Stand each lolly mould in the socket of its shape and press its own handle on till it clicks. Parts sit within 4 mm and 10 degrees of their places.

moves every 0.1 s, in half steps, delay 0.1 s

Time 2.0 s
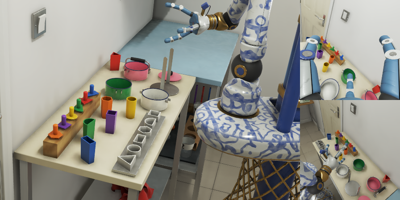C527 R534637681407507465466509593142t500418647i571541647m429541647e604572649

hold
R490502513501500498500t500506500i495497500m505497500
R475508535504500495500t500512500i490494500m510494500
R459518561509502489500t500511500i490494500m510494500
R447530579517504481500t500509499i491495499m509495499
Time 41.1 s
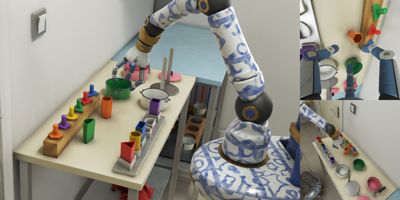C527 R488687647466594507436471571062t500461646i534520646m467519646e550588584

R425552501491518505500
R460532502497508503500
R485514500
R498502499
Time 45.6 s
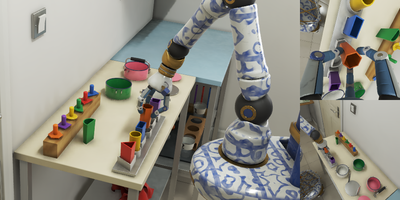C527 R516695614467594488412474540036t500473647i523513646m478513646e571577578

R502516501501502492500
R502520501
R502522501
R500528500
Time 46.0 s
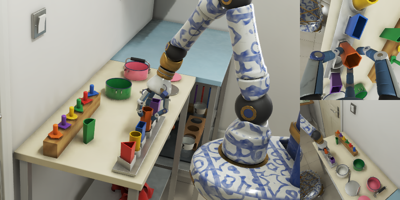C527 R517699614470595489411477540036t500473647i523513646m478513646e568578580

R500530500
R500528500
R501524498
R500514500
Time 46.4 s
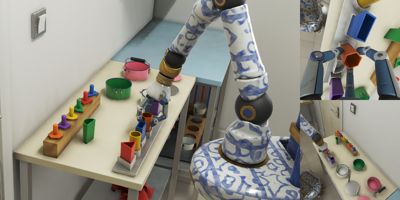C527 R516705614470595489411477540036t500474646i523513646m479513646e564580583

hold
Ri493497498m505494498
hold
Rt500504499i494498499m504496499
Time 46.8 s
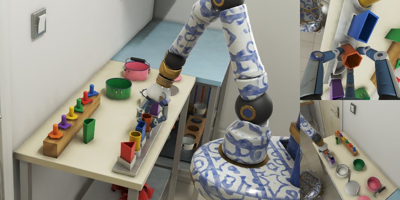C527 R517706614470595489411477540035t500474646i523513646m479513646e564580583

R500502500t500501500i498499500m502499500
R500500500t500499500i501500500m500501500
Rt500498500m499501500
R498498499t500498500i502501500m498501500
R500496500t500497500i502501500m498501500
R500492500t500495500i505503500m494503500
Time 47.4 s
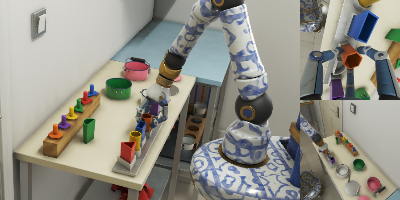C527 R516705614470595489411477540040t500471646i525514647m477515646e564580583

R500474500t500493500i506504500m492504500
R496452498t500494500m493503500
R475432493504500500500
R447424487509504500500
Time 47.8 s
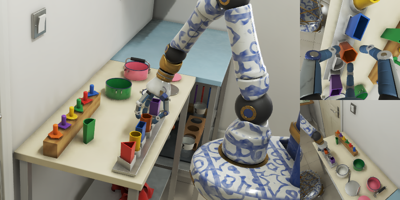C527 R515696613470595490412476540055t500464647i531518647m470518646e569577578

R416442477513506501500m499500500
R396468473515508500500
R382490469517508501500
R381502468521508503500
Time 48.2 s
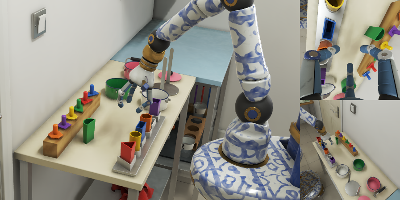C527 R494688608470595502414472542056t500464647i531518647m469518646e565578571

R383512467520508505500e422530458
R385518468518508504500
R402520473512506503500
R425520482507504503500
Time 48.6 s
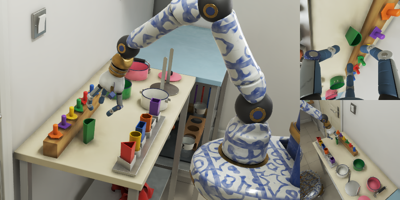C527 R471691602469594515416466542056t500464647i531518647m469518646e549585563

R460512491
R486506498
hold
hold
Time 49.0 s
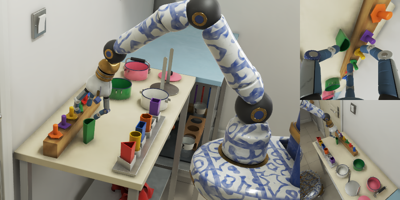C527 R466693601468593516417464542056t500464647i531518647m469518646e545588561

hold
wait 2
R501500503
hold
hold
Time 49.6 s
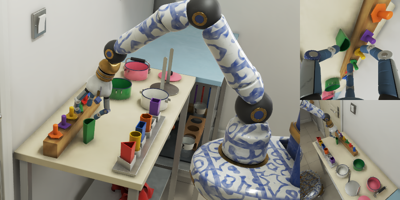C527 R466693602468593516417464542056t500464647i531518647m469518646e545588561

hold
R498514499t500505500i495497500m504498500
R499530497
R499544497t500505500m504498500
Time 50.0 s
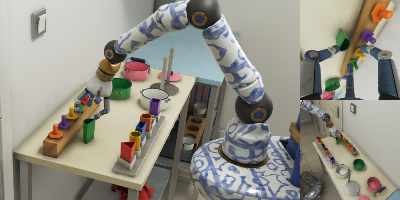C527 R466695601468593516417464542052t500466647i529517647m470517646e543589562

R500550500t500502500i497498499
R502548501t500505499i493496498m506496499
R502538501t500501500i498499500m501499500
R500522500t500504499i495497499m505497499
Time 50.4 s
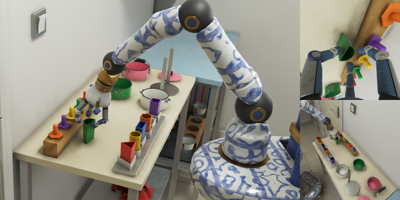C527 R466705601468593516417464543040t500471646i523514646m475515646e539592564

Rt500499501i503502501m499501501
hold
hold
Rt500503500i498499500m502498500
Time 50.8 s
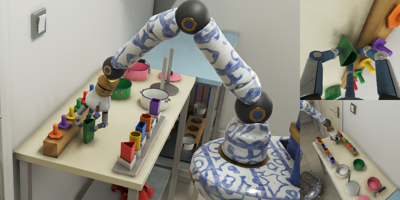C527 R465706601468593516417464542042t500471647i525515647m475515647e538593564

R500500500t500506500i496497500m505497500
hold
Rt500506500i496498500m505497500
Rt500501500i499500500m502499500
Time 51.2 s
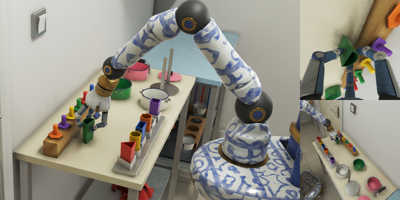C527 R465706601468593516417464542033t500476647i522513647m479512647e538593564

Rt500504498i495497498m505497498
Rt500506497i492495496m508495496
Rt500505498i494496497m506496497
Ri496497499m504497498
hold
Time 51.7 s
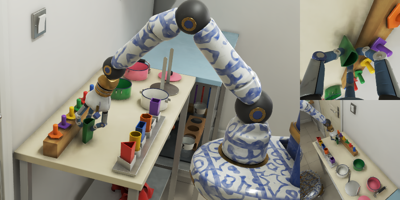C527 R465706601468593516417464542031t500477647i521512646m480512646e538593564

R502496501
R513476506i496497498
R528450515
R555432529501496498500
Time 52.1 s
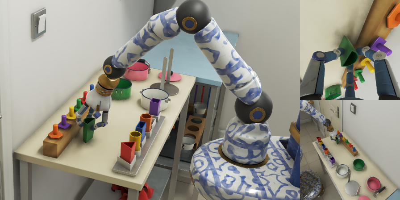C527 R467703602468593516417464542031t500477647i521512646m480512646e542589564

R578426542499494497500m505497498
R592428550499492497500t500505498i495497498
R597432553498492495500t500506498i494496498m506496498
R601440554498490495500
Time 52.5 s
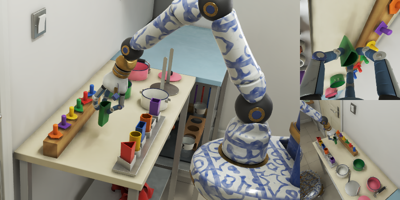C527 R483688611468594514415465538031t500477647i521512646m480512646e561579568

R602448555498490495500
R607462559498490495500
R607482559498490495500
R601520554498492495500
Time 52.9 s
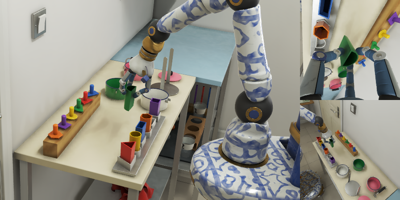C527 R505679622470595511411468533031t500477647i521512646m480512646e576574571

R585556545499492497500
R554576531
R526574516499498497500
R509546504
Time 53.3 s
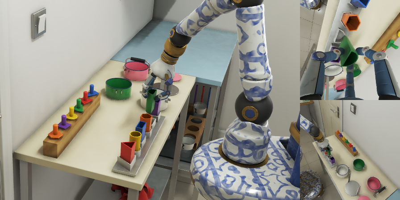C527 R520690630470595509409469529031t500477647i521512646m480512646e572576577

R502516501501500498500
hold
R500500500
R500502500
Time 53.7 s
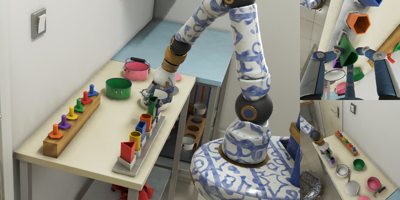C527 R521694631471595509409470528031t500477647i521512646m480512646e571577578

R499510497
R497518497
R498530499
R500536500
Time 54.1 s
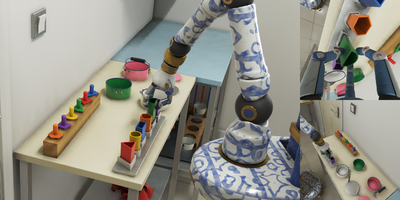C527 R520697630471595509409470529031t500477647i521512646m480512646e568578580

R500536500
R500530500
R500516500
hold
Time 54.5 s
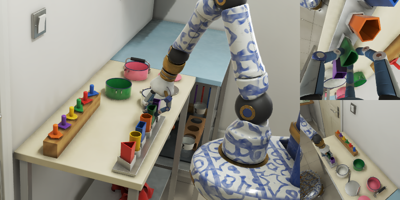C527 R520704630471595509409470529030t500477647i521512646m481512646e565580584

R500502500m505494497
hold
Rt500504498i496497498m504496498
R500500500t500501500i499499500m501499500
Rt500499500i501500500m500501500
R500498500t500499500i501501500m499501500
Rt500498500i502501500m498501500
R500496500t500497500i502501500m498501500
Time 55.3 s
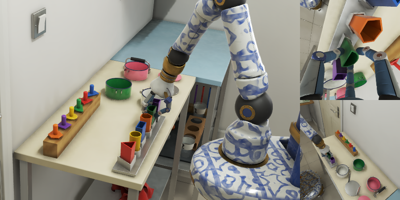C527 R520704630471595509409470528033t500476647i522513646m479513647e565580583

R500492500t500494500i505503500m495503500
R500474500i504502500m495502500
R495452498
R470436480499498497500
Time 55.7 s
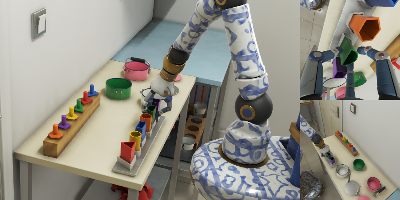C527 R520700630471595509409470529043t500470647i526515646m475515647e568578580

R440432462500498496500
R416446449499498493500
R404464439499498493500
R397478436499498493500
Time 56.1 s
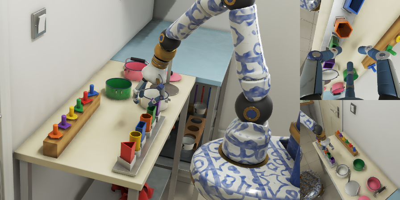C527 R507688622475596508408473527045t500470647i526516646m474515647e567577572

R396486433499498493500e441520469
R396490433497498492500
R396494433497498492500
R395498435499498493500
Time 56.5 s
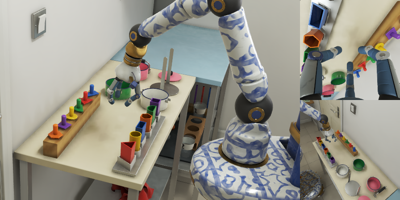C527 R486685608481598507406480526045t500470647i526516646m474515647e554582566

R395502435499496493500
R396506433499496493500
R395508435499498493500
R395510435498498495500
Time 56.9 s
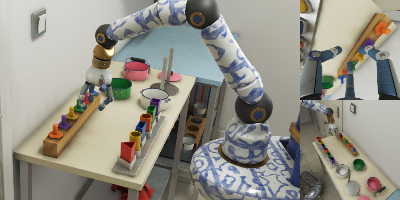C527 R464686595487599506404486525045t500470647i526516646m474515647e538593561

R399514437497496497500
R416518447498498499500
R435522460498498499500
R464514477
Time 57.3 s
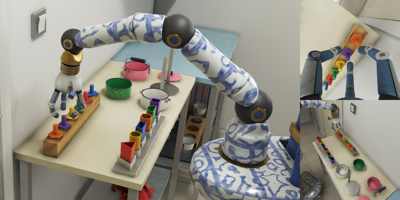C527 R445689582491599505403490524045t500470647i526516646m474515647e525608559

R487506494499500502500
hold
hold
R499512502t500503500i498499500m502498500
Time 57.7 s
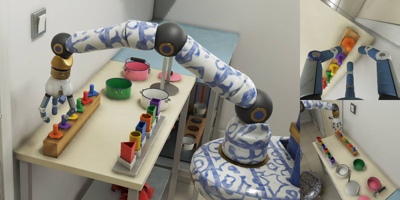C527 R442690581491599504403490523045t500470647i526516646m474515647e524609559

R498526504t500508500i493496500m507496500
R498536504t500501500i499499500m502499500
R499538502t500504499i494496498m507496498
R502534501t500504500i497498500m503498500
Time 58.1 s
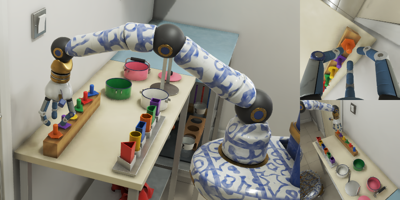C527 R441696581491599504403490523036t500474647i523513646m478513647e522611559

R500526500m504498500
R502514501t500504501i498499501m503498501
Rt500501500i499500500m501500500
Rt500504498i494497498m505497498
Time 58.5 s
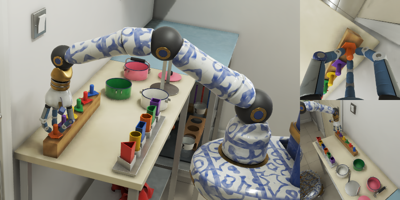C527 R441701581491599504403490523027t500479647i520511647m482511647e522612559

Rt500501500i498499500m501499500
Rt500502499i498498499m503498499
R500500500t500500501i501500501m500500501
Rt500504501i497498501m503498501
hold
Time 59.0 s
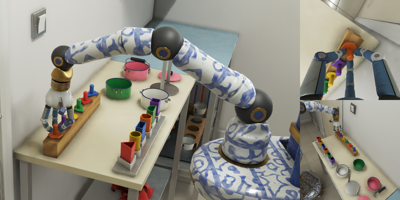C527 R441701581490599504403490523021t500481647i517510646m484509646e522612559

R500500500t500505500i496498500m504498500
Rt500506500i495497500m505497500
Rt500501500i499499500m505497500
R500500500m505497500
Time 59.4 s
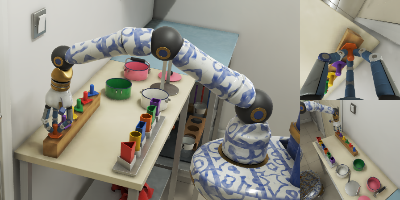C527 R441701581490599504403490523013t500485648i514508648m489506647e522612559

Rt500506497i494496497m505497497
Rt500512495i487492493m510494493
Rt500513494i485492492m511494492
hold
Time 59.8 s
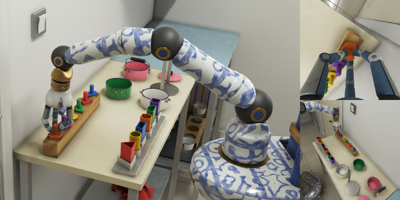C527 R441701581491599504403490523011t500487647i513508647m490506646e522612559

Ri486491492
hold
hold
R500468500
R504436502
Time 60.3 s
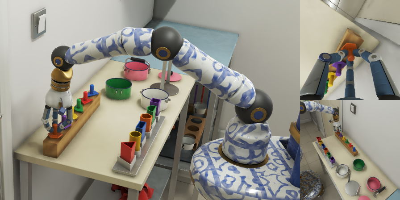C527 R442700581491599504403490523011t500487647i513508647m490506646e522612559

R522412510
R546410521t500512494i485489491m513493492e547438497
R578426535500496500500i484489490m514492491e566422499
R603452544500494500500t500514493i483488489m516492490
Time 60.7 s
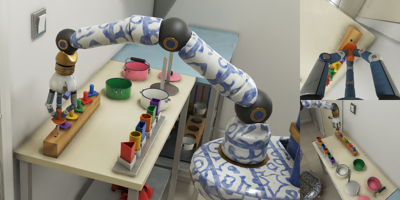C527 R448683584490599504403489523010t500487647i513508647m490506646e532599559

R616470550500492500500t500515492i482487488
R618478553500490500500m516491490
R619482552499490497500
R621486552499488497500
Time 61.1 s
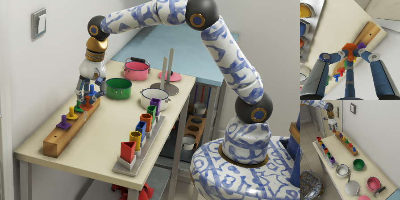C527 R472677594488599503402488517010t500487647i513508647m490505646e551584563

R620490554499488497500
R622492555501490498500
R622494555501492498500
R617500551498492499500
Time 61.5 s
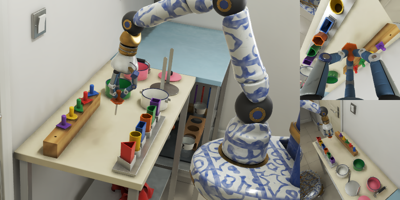C527 R497675605488599502401488509010t500487647i513508647m490505646e569576567

R600508545
R578514535501496498500
R544510520
R516504507
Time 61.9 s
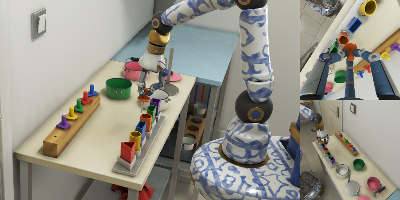C527 R516676614487599501401487505010t500487647i513508647m490505646e579574569

Ri483486488m516492490
hold
R500500500499500497500
R499510502498502495500
